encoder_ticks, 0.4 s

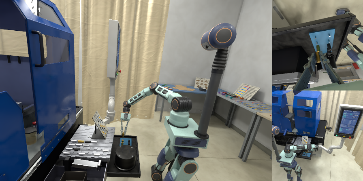R joints 71 84 42 72 -19 65 45, 432 -245 780, 2 64 -77, -99 -8 -10, 17. Torso joints 428. Base. Camera 375 886 1514, -2 -96 -26, -100 0 9
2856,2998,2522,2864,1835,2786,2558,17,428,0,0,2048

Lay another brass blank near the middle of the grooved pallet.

2876,2851,2565,3125,1761,2595,2560,0,428,0,0,2048
